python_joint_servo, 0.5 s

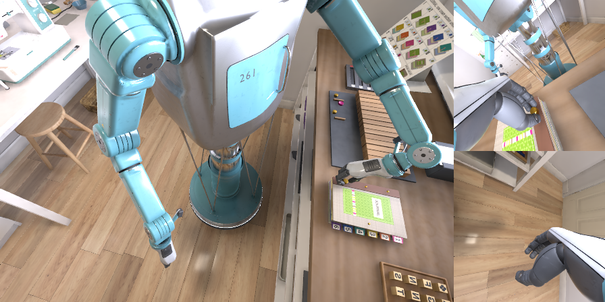R joints -22 18 7 79 2 -48 7, 145 -444 619, -51 -21 -84, 86 -24 -46, 40, tips 15 19 125, 21 74 125, 4 75 126. L joints 55 20 -67 49 92 -86 -115, 441 163 810, 0 1 -100, 70 71 1, 16, tips 16 -31 124, 23 -61 126, 6 -62 125. Torso joints 382. Base. Camera 396 -347 1464, -41 37 -84, 67 74 0
right.servo_j([-0.391, 0.317, 0.121, 1.383, 0.029, -0.830, 0.118])
right.gripper.move(0.040)
right.move_thumb(0.015, 0.019, 0.125)
right.move_index(0.021, 0.074, 0.125)
right.move_middle(0.004, 0.075, 0.126)
left.servo_j([0.964, 0.352, -1.166, 0.855, 1.600, -1.500, -2.003])
left.gripper.move(0.016)
left.move_thumb(0.016, -0.031, 0.124)
left.move_index(0.023, -0.061, 0.126)
left.move_middle(0.006, -0.062, 0.125)
torso.move(0.382)
base.move(0.000, 0.000, 0.000)

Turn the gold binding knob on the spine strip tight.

right.servo_j([-0.392, 0.317, 0.121, 1.385, 0.029, -0.832, 0.118])
right.gripper.move(0.041)
right.move_index(0.021, 0.074, 0.126)
left.servo_j([0.668, 0.688, -1.021, 1.474, 1.359, -0.866, -0.855])
left.gripper.move(0.017)
left.move_thumb(0.015, -0.031, 0.124)
left.move_index(0.024, -0.062, 0.126)
left.move_middle(0.006, -0.063, 0.125)
